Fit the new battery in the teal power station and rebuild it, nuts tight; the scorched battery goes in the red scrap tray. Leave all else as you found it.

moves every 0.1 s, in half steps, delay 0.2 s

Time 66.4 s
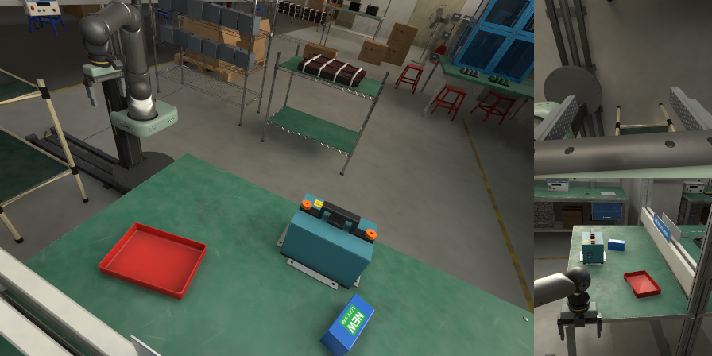C539 R371621477500600500456500410110e360568566

hold
R500498500
R500490500e500490500
R500480500e500478500
R500470500e500468500
R500464500e500462500
R500456500e500460500
R500448500e500460500
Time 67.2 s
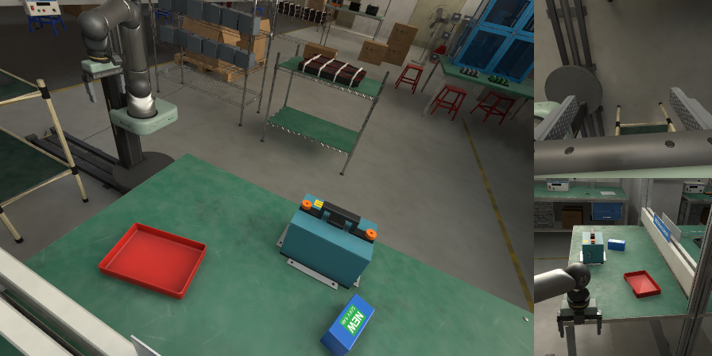C539 R371617477500600500456500410110e360564566

R500452500e500460500
R500460500e500460500
R500462500e500460500
R500460500e500460500
R500458500e500460500
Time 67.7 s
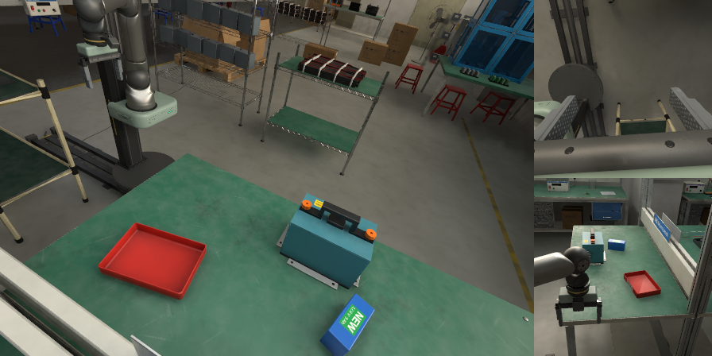C539 R371604477500600500456500410110e360552566

R500462500e500460500
R500462500e500460500
R500462500e500460500
R500460500e500460500
R500462500e500460500
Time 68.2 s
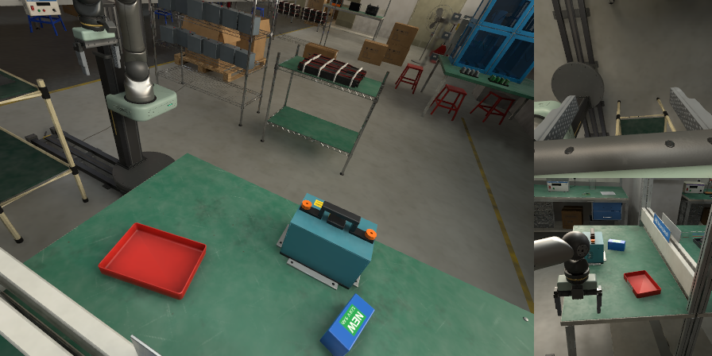C539 R371592477500600500456500410110e360539566

R500460500e500460500
R502460500e500460500
R500460500e500460500
R500462500e500460500
R500460500e500460500
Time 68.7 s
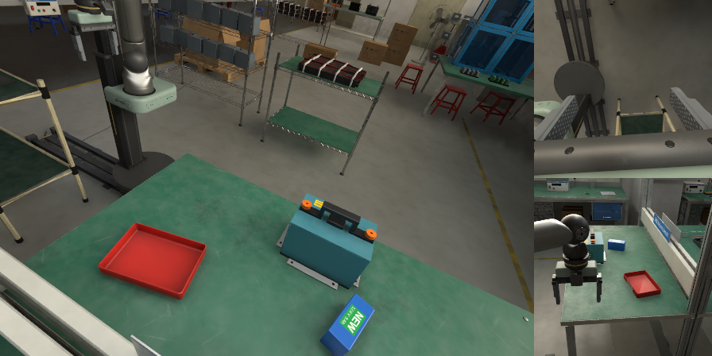C539 R371581477500600500456500410110e360528566

R500460500e500460500
R500460500e500460500
R500460500e500460500
R500462500e500460500
R500468500e500460500
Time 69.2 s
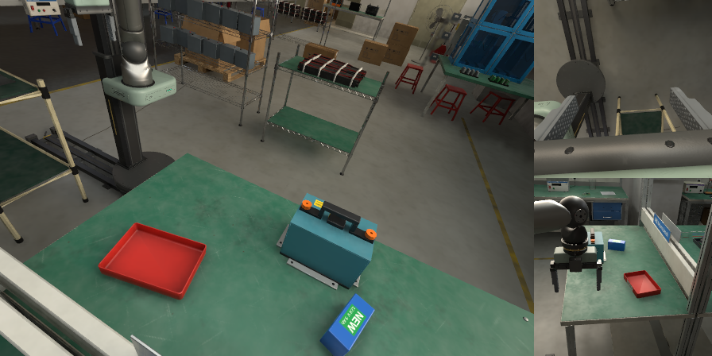C539 R371569477500600500456500410110e360516566

R500478500e500466500
R500488500e500480500
hold
hold
hold
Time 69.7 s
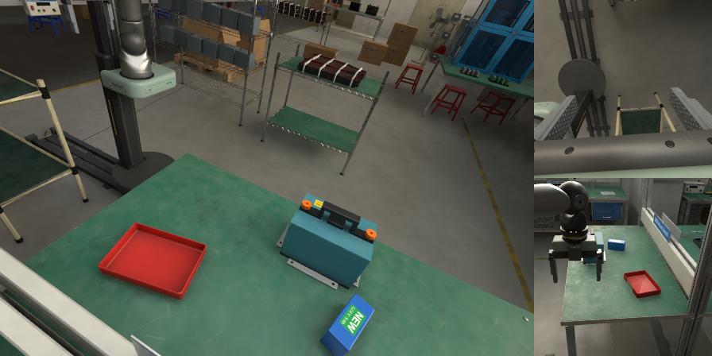C539 R371563477500600500456500410110e360509566

B502500499
B506500497
B512500494
B517500491
B522500488
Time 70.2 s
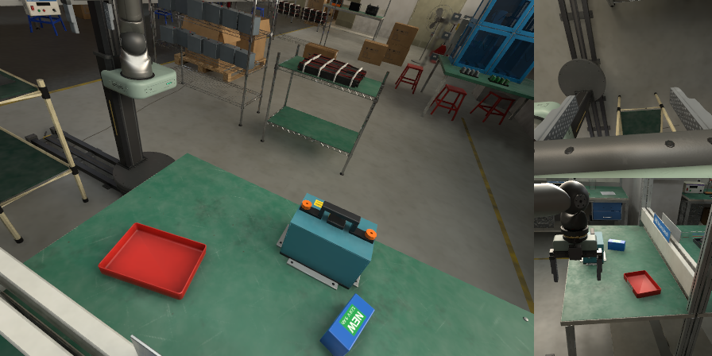C539 R371563476500600500456500410110e361509566

B527500485
B532501483
B537501481
B541501478
B545503476
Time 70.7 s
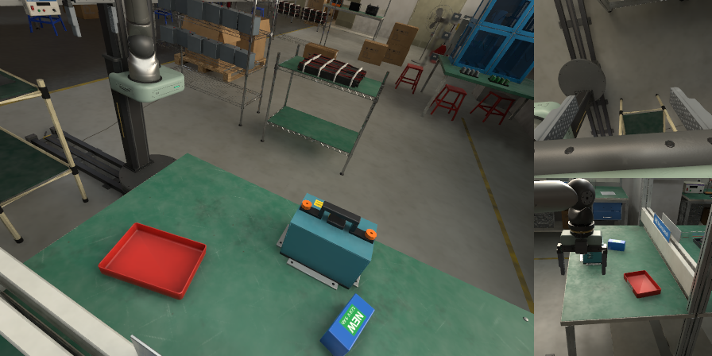C539 R379563467500600500450500413110e375509557

B549505474
B553506472
B557506470
B560508469
B562511468
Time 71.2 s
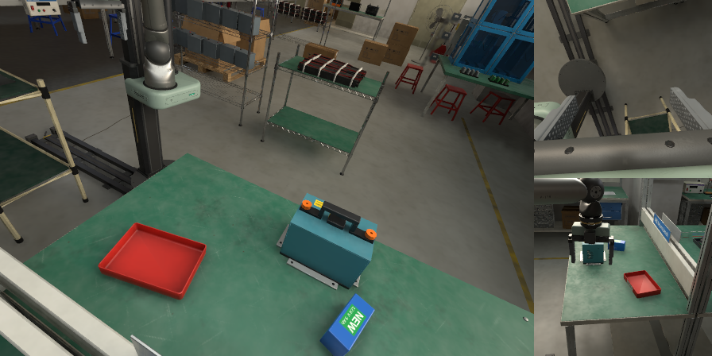C539 R391563452500600500441500419110e396509542

B564513466
B567515465
B568517465
B568519464
B568521463
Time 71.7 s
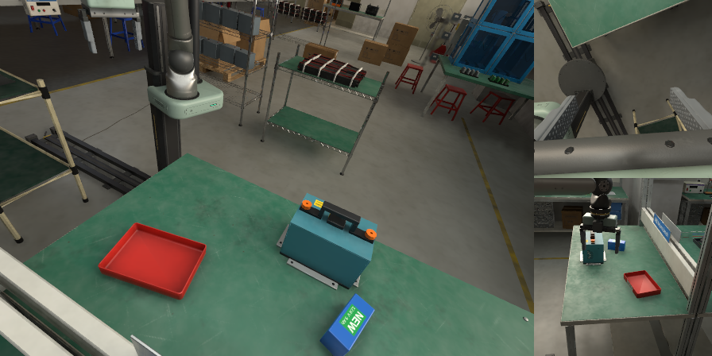C539 R406563437500600500432500426110e419509528

B568523464
B567525464
B566527464
B564528464
B561529466
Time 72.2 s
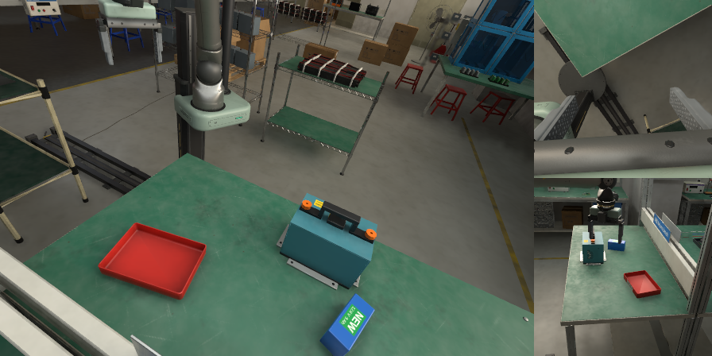C539 R426563420500600500422500438110e456509505

B558530467
B556530467
B553530469
B548530471
B544529472
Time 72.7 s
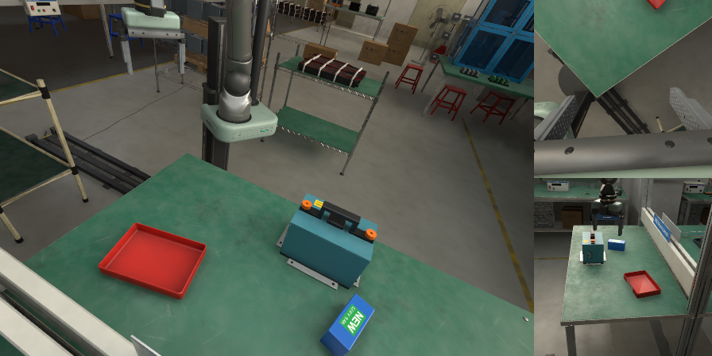C539 R442563408500600500414500449110e483509489

B541527474
B537526476
B533525478
B529522481
B525519484
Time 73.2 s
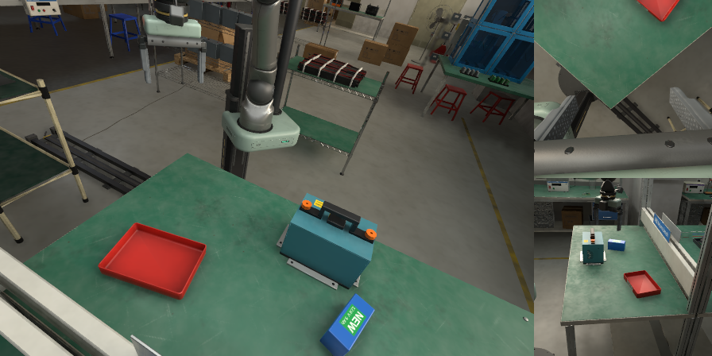C539 R455563401500600500410500457110e503509477

B520517486
B516514488
B513510491
B508508494
B504505497
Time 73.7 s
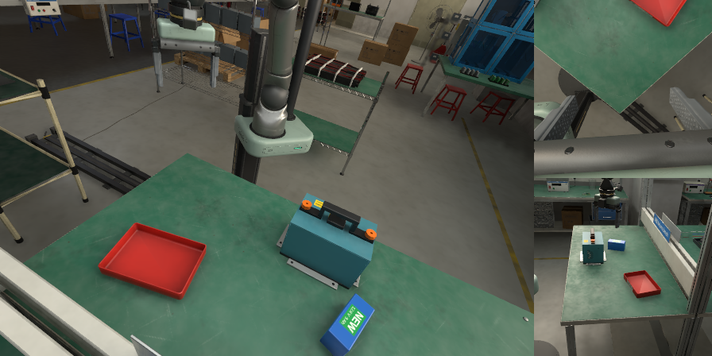C539 R461563398500600500407500462110e514509471

hold
hold
hold
hold
hold
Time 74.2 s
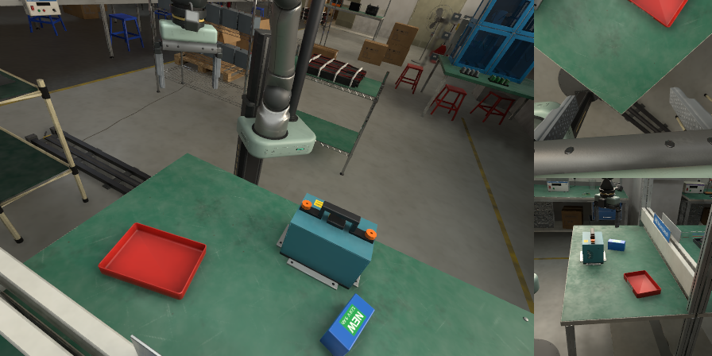C539 R462563398500600500407500463110e515509471

R515506495500504500460
R533514489500510500460
R557524481500516500460
R575532475500522500468
R583534473500524500500
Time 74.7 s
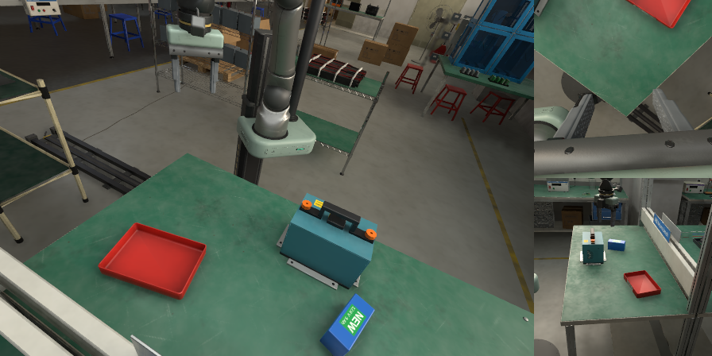C539 R467565396500600500405500468070e516509472

R586534471500524500500
R586536471500524500500
R586538471500524500500
R586536471500524500500
R588536471500524500500
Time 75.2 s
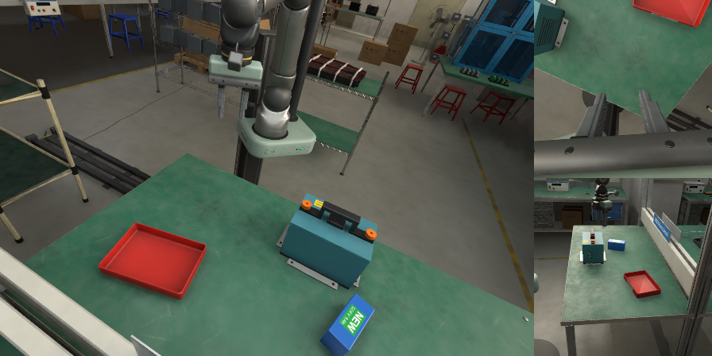C539 R493576388500600500400500493038e523508473

R586536471500524500500
R586536471498524498500
R586536471498524498500
R586536471500526500500
R586536469500526500500
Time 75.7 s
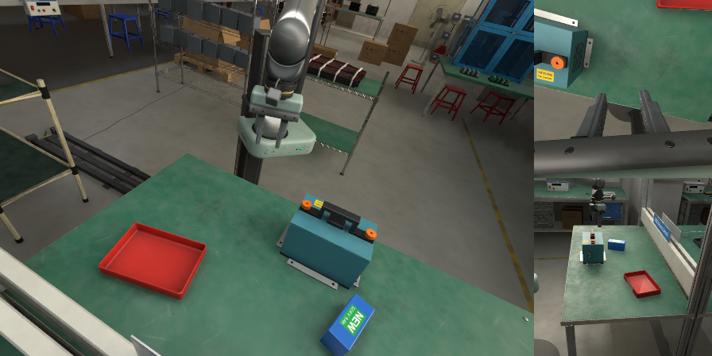C539 R518586380500600500401500516038e529510468

R586536471500524500500
R579534474500522500500
R570530476498520500500
R550520484498514500500
R531512490500508498500
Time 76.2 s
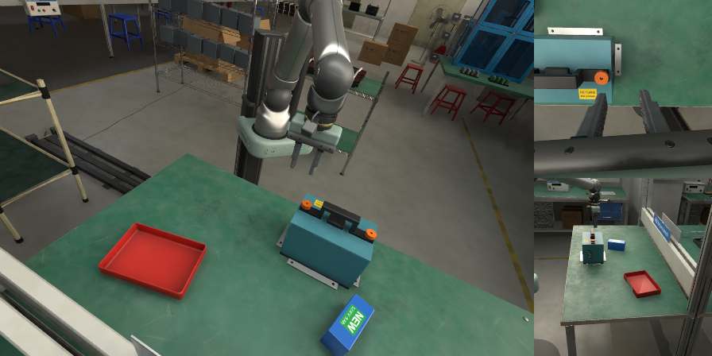C539 R541596372500600500408500538038e537514460

R513506495500504498500
R502502498
hold
hold
hold
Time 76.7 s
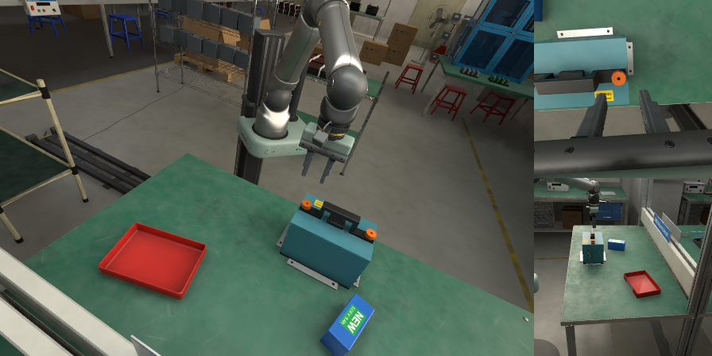C539 R545598371500600500409500542038e538515458

hold
R504512501
R508530502500502500500
R511550504500504500500
R513564505
R510570502500502500500
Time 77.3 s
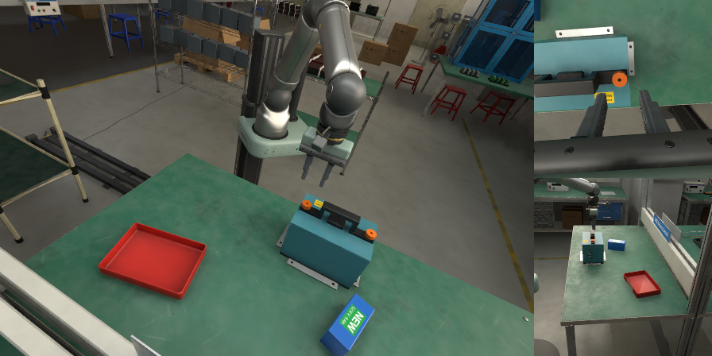C539 R546604372500600500410500543038e539516457

R506570501
R502562500
R500548500
R500534500
R500522500
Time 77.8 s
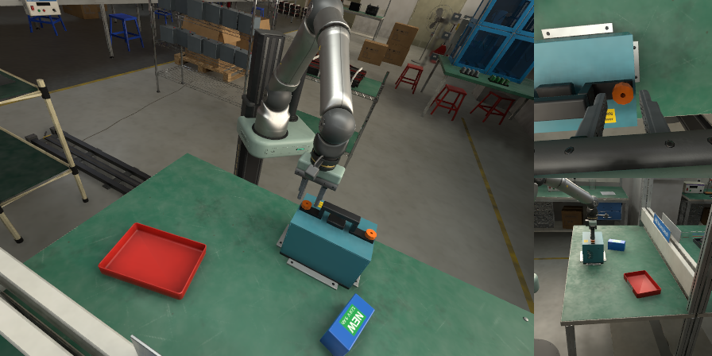C539 R548620372500600500410500544038e541519452

R500510500
hold
hold
R500500500500500500462
hold
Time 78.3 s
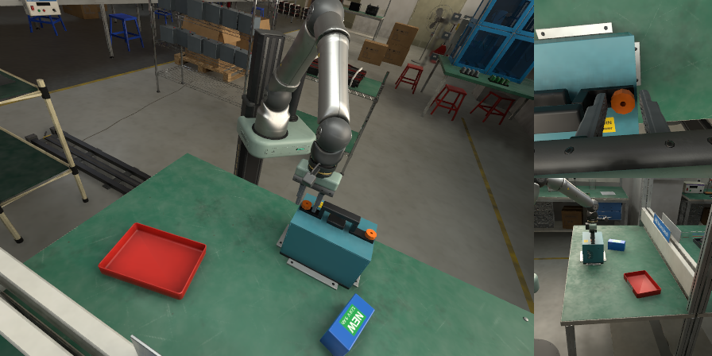C539 R548625372500600500410500544038e542520450

hold
hold
R500500500500488500500
R500500500500466500500
R500500500500438500500
R500500500500412500500
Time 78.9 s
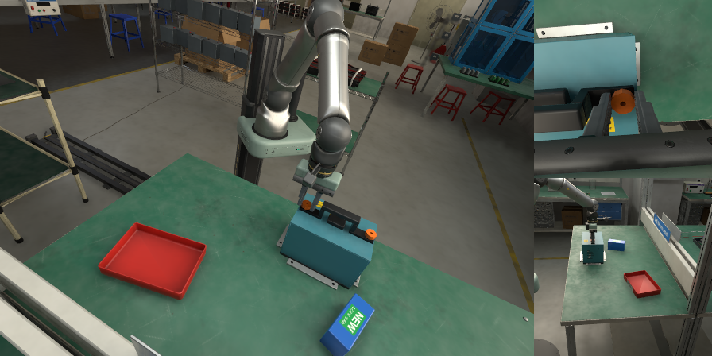C539 R548625372500600500409500541027e542520450

R500500500500398500500
R500500500500394500500
R500500500500394500500
R498500500500394500500
R498500500500394500500
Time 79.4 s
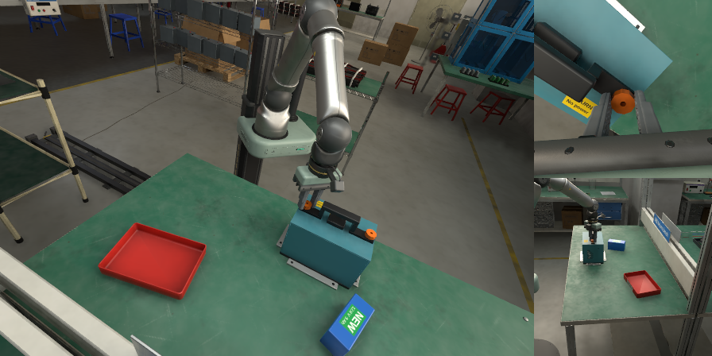C539 R548625372500600500413500451027e535520449

R498500500500394500500
R498498500500394500500
R498498500500394500500
R498498500500394500500
R498498500500394500500
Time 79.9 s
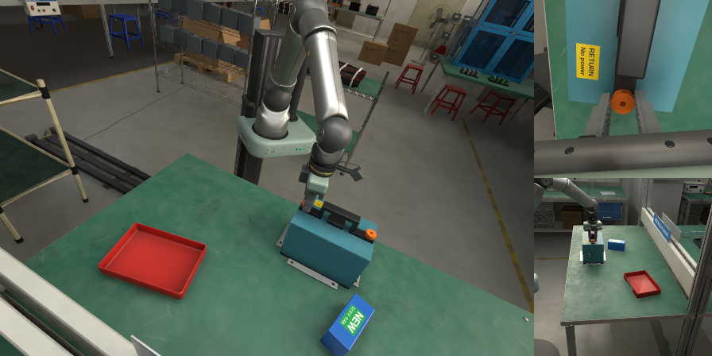C539 R548625372500600500497500400027e528520448

R498498500500394500500
R498498500500394500500
R498498498500392500500
R498498498500392500500
R498498498500406500500
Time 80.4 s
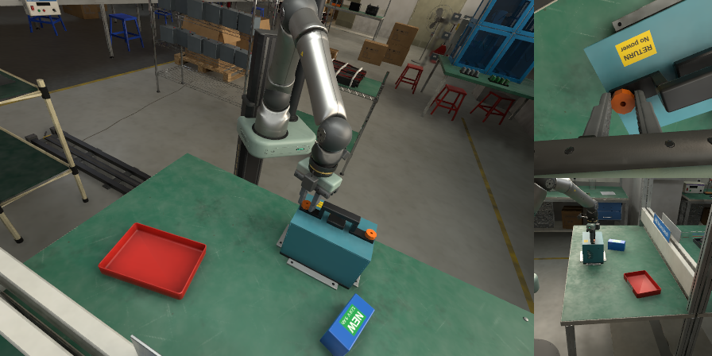C539 R548625372500600500584500446027e521521446

R498498498500428500500
R498498498500454500510
R498498498500482500509
R500500500
hold
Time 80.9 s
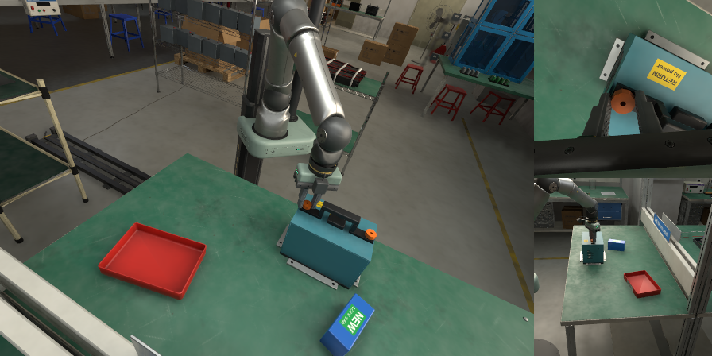C539 R547624372500600500599500511036e516522445

hold
hold
R500500500500522500500
R500500500500550500500
R502500500500578500500
R500500500500598500500
